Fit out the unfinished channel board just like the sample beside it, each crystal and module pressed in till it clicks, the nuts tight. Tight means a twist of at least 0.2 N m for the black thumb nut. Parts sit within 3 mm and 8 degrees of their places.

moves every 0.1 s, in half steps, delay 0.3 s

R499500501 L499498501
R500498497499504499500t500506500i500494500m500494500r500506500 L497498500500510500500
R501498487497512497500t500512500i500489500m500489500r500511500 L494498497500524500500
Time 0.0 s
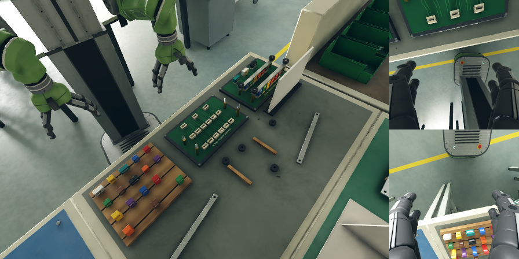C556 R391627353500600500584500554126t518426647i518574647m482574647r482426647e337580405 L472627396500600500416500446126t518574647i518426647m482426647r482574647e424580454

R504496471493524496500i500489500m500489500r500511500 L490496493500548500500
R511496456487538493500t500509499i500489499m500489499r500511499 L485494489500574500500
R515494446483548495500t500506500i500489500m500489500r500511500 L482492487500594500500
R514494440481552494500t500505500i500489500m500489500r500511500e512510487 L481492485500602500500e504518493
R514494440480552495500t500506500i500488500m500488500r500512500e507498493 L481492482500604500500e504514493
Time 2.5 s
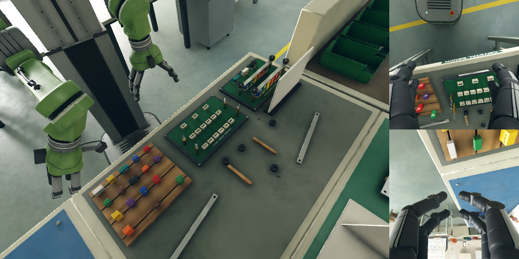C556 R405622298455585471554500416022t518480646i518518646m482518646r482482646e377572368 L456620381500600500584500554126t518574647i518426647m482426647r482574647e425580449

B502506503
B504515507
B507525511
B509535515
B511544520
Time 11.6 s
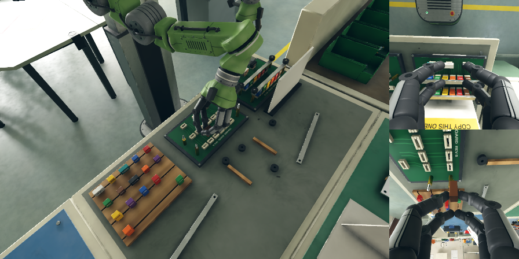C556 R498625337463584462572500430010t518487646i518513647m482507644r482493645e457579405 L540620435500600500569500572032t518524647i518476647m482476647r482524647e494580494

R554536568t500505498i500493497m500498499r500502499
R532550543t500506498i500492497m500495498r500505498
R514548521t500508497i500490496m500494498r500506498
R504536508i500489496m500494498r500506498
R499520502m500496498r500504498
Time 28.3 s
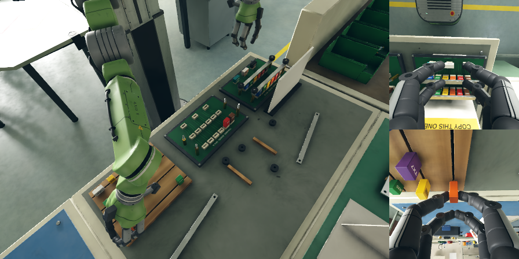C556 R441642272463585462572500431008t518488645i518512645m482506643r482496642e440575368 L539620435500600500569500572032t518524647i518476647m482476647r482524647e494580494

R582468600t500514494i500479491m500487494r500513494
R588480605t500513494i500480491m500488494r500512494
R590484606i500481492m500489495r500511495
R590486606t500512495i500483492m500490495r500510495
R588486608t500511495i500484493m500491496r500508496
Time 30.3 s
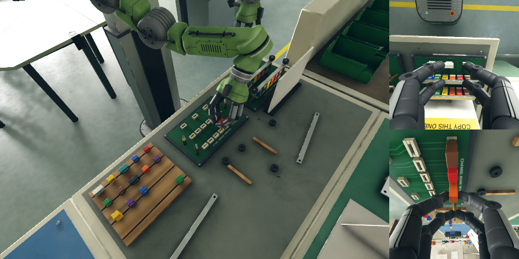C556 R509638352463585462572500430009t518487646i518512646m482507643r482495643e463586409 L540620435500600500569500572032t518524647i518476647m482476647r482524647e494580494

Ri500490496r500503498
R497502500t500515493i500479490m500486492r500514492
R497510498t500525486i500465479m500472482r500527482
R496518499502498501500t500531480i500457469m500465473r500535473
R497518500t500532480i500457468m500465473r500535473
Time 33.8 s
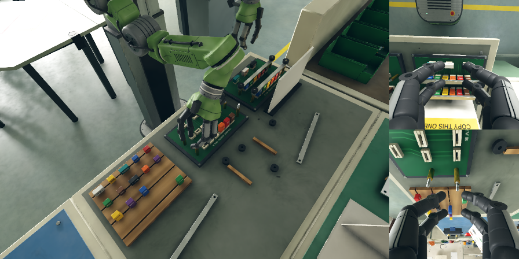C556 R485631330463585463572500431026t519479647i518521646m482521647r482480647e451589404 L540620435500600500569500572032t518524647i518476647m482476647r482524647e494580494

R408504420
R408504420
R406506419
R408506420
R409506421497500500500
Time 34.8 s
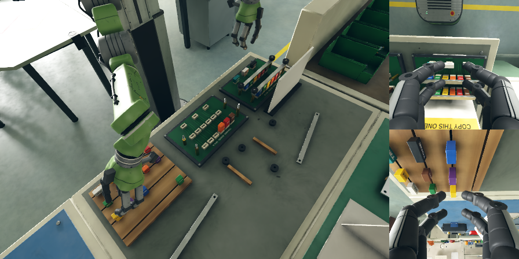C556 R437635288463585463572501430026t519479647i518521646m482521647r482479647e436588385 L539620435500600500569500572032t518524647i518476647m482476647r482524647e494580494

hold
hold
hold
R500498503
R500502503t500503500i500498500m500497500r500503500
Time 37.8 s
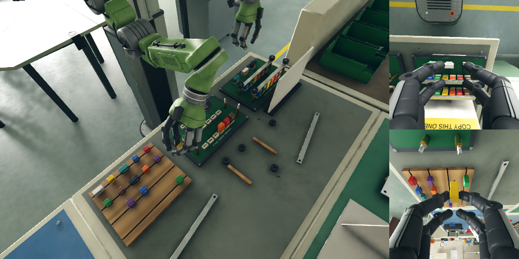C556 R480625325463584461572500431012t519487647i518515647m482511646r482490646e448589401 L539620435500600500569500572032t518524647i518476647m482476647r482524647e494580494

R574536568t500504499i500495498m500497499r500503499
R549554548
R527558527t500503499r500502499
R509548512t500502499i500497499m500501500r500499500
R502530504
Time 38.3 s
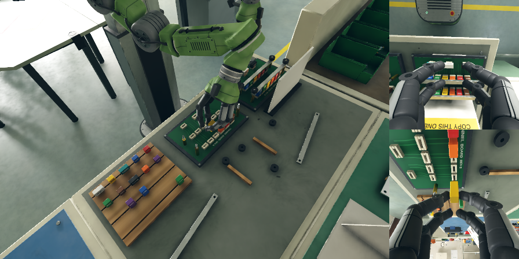C556 R502629345462584462572500430011t519488647i518514646m482510645r482491645e458587407 L540620435500600500569500572032t518524647i518476647m482476647r482524647e494580494

R499514502500500497500i500498500m500502501r500498501
Rt500502500
hold
hold
Rt500501499
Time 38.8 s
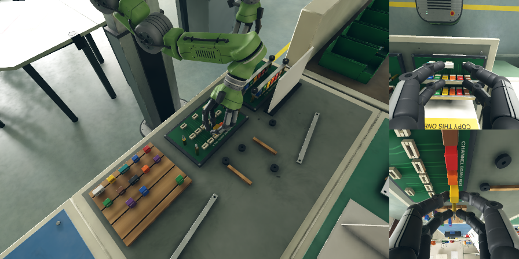C556 R504639347463585462572500430011t519487647i518515647m482510645r482490645e460590408 L540620435500600500569500572032t518524647i518476647m482476647r482524647e494580494

R497498500i500498499m500501500r500499500
hold
R496498499
hold
Rt500502500i500496499m500499500r500501500
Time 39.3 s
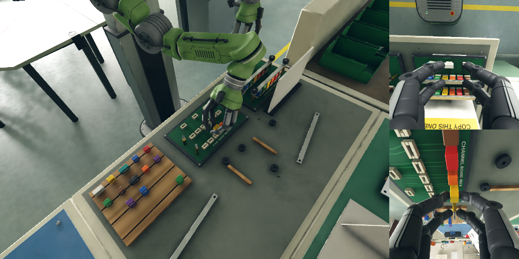C556 R504639347463585462572500430012t519487647i518515647m482511646r482489646e460590408 L540620435500600500569500572032t518524647i518476647m482476647r482524647e494580494

Rt500503499i500495498m500497499r500503499
Rt500504499
R498500503t500510495i500486494m500488495r500512495
R498504503t500519491i500475487m500478488r500522488
R498506503t500525486i500465479m500471481r500529481
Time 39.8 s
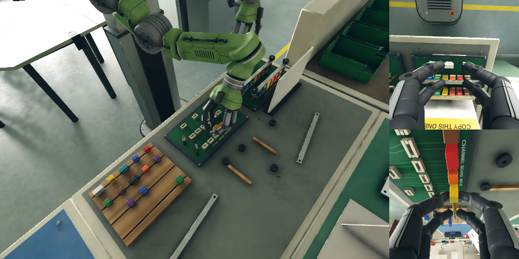C556 R504639347463585462572500430011t519487647i518514646m482510646r482490645e459590408 L540620435500600500569500572032t518524647i518476647m482476647r482524647e494580494

R498508503m500472482
R498512503
R499514502i500466480m500473483r500527483
R499516502
R497516500
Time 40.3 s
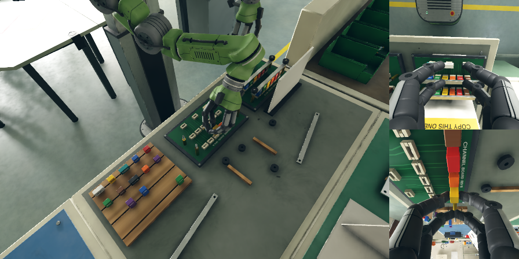C556 R504640347463585462572500430007t519489646i518513645m482505643r482495643e459590408 L540620435500600500569500572032t518524647i518476647m482476647r482524647e494580494

R496518502501500498500
R498520503
R498522503t500524487i500464479m500472482r500528482
Rt501525486i500463478m500471481r500529481
R497510500t501526485i500463477m500470480r500530480
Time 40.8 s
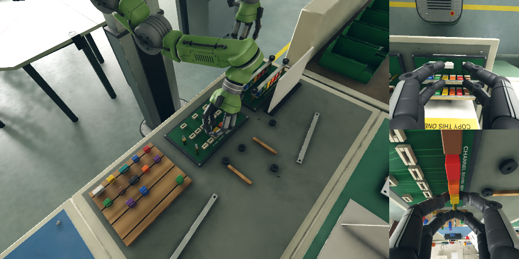C556 R504643347464585462572499430007t518490645i518513645m482505643r482495643e459591408 L539620436500600500569500572032t518524647i518476647m482476647r482524647e494580494

R497496500
R499490502
R499490502
hold
R499490504
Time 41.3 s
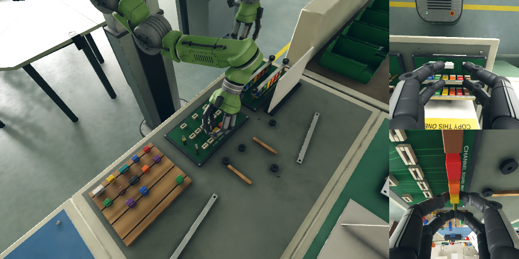C556 R504643347464585462572500430007t518490645i518513645m482505643r482496643e459591408 L540620435500600500569500572032t518524647i518476647m482476647r482524647e494580493

Ri500464478m500471481r500529481
R500492503t500525486
Rt500513494i500480491m500484492r500515492
R500496503t500501500i500499500m500499500r500501500
Rt500499500i500501500m500501500r500499500
Rt500499500i500502500m500501500r500499500
Rt500499499i500502499m500501499r500499499
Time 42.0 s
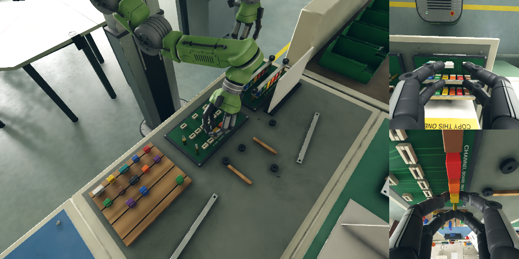C556 R504643347463585462572500430008t519489646i518513646m482505643r482495643e459591408 L540620435500600500569500572032t518524647i518476647m482476647r482524647e494580494

R499496502t500498499i500502499m500502499r500498499
R497488500t500493499i500506500m500509501r500490501
R497478500t500493500m500511502r500489502
R489462491i500503501m500510503r500489503
R477444474t500498501m500507502
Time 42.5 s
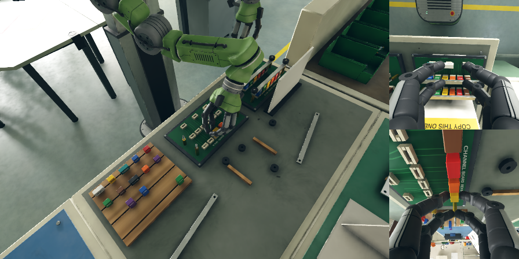C556 R504642347463585462572500430014t519486646i518516646m482508644r482493643e459591408 L540620435500600500569500572032t518524647i518476647m482476647r482524647e494580494

R460446451r500496501
R442468424
R432488409
R427502402
R428506403499500502500
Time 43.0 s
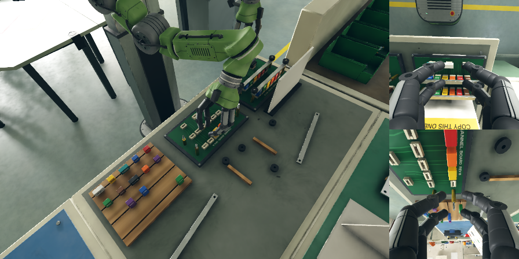C556 R500632342464585462572499430025t519479646i518521647m482520646r482480646e457589406 L540620436500600500569500572032t518524647i518476647m482476647r482524647e494580494

R430512407
R439518419
R449526435
R465526457
R480522480
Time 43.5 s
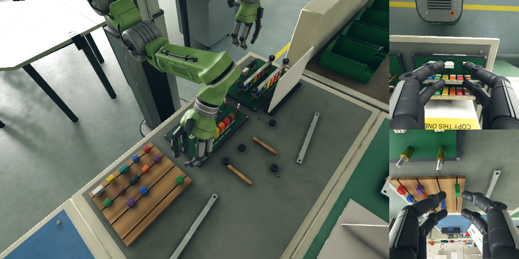C556 R482632317463585463571501430025t519479647i518521647m482520646r482479646e452589396 L540620435500600500569500572032t518524647i518476647m482476647r482524647e494580494

R494516495
hold
hold
hold
hold
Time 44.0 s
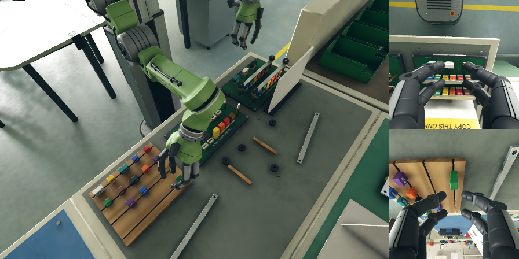C556 R474638306463585462571500430025t519479647i518521647m482520646r482479646e450589391 L539620435500600500569500572032t518524647i518476647m482476647r482524647e494580494

hold
R500498503
hold
R500498503
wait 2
R499514502t500505500i500495500m500496500r500504500
R499528502
R499530502t500505500i500495500m500495500r500504500
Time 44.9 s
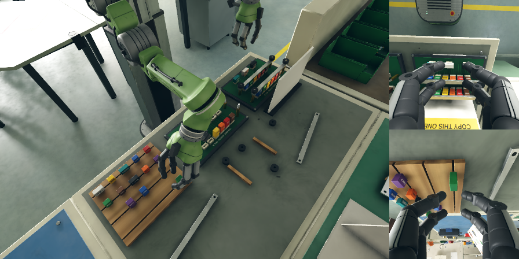C556 R474639306463585462572500430025t519479647i518521647m482520646r482479646e450589391 L540620435500600500569500572032t518524647i518476647m482476647r482524647e494580494

R499524502t500504500i500495500m500495500r500504500
R500514503i500497500r500504500
Rt500508497i500488495m500489496r500511496
Rt500517491i500475487m500476488r500524488
R499496502t500522489i500470483m500472484r500528485
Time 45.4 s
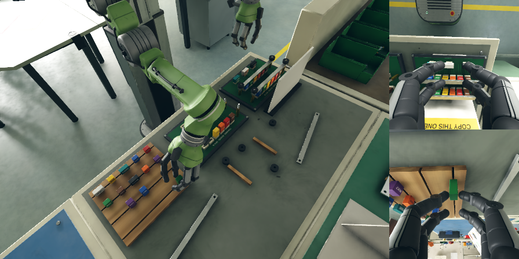C556 R474644306463585462571500430015t519485647i518516647m482516646r482483646e450589391 L540620435500600500569500572032t518524647i518476647m482476647r482524647e494580494

R499482502t500518491i500475487m500483490r500517491
R500464503t500517493i500476489m500485493r500515493
R509438517t500515493i500477489m500487493r500513494
R523420536i500479490m500488494r500512494
R543422565t500512495i500481492m500490496r500510496
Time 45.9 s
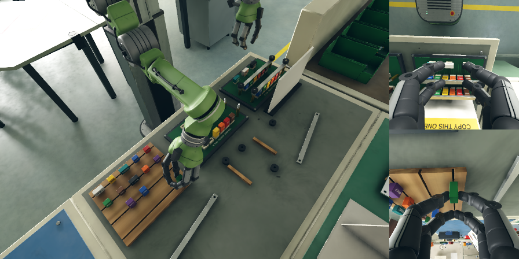C556 R474644306463585462572500430008t519488645i518512645m482505642r482495642e450589391 L540620435500600500569500572032t518524647i518476647m482476647r482524647e494580494

R561436588t500511496i500484493m500493497r500507497
R569458603t500509496i500485494m500494498r500506498
R573476605t500508496i500488495m500496498r500504498
R569506600t500506498i500491497m500499500r500501500
R559532587t500505498i500493498m500501500r500499501
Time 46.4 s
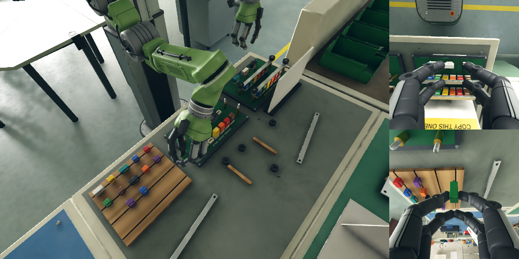C556 R482627318464585461572499431009t519488646i518512646m482506643r482494643e452588397 L539620435500600500569500572032t518524647i518476647m482476647r482524647e494580494

R537556560e511504521
R519562530t500505498i500494498m500501500r500499500e503506512
R506552512t500504498i500495498m500502500r500498500e499508504
R499532504t500503499m500502501r500497501
R499512502r500498501
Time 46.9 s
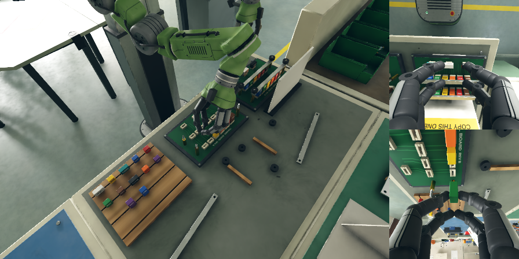C556 R498631341463584462572500430010t519487646i518513646m482507644r482493644e457589406 L540620435500600500569500572032t518524647i518476647m482476647r482524647e494580494

Rt500506498i500490497m500497499r500503499
Rt500509496i500488495m500493497r500507497
Rt500508497i500489496m500494498r500506498
R499500502t500511496i500486494m500493497r500507497
R497508500t500520491i500472486m500481490r500519490
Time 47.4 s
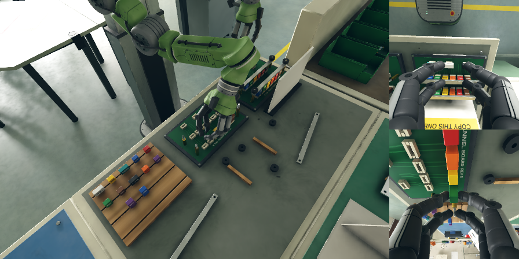C556 R499638342463585462571500430010t519487646i518513646m482509645r482490645e457590407 L540620435500600500569500572032t518524647i518476647m482476647r482524647e494580494

R497516500498498499500t499530483i500460473m500468478r500532478
R497518500m500469478
R499516502t500527484i500461475m500471481r500529481
R497516500t500525486i500464478m500474483r500526483
R497518500t500523487i500466480m500476485r500524485
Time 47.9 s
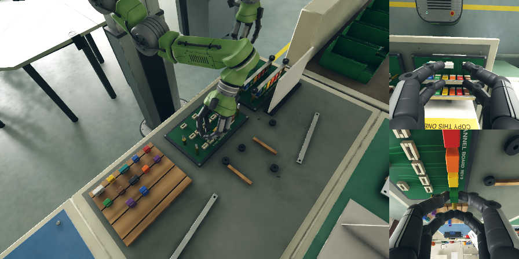C556 R499640342463585462572500430008t519489646i518512646m482505643r482495643e457591407 L540620435500600500569500572032t518524647i518476647m482476647r482524647e494580494

R499518502t500522488i500467481m500477486r500523486
R497524500i500468482m500478487
Ri500467481m500477486
R497518500t501526486i500464479m500474483r500526483
R497506500t501528484i500461475m500470480r500530480
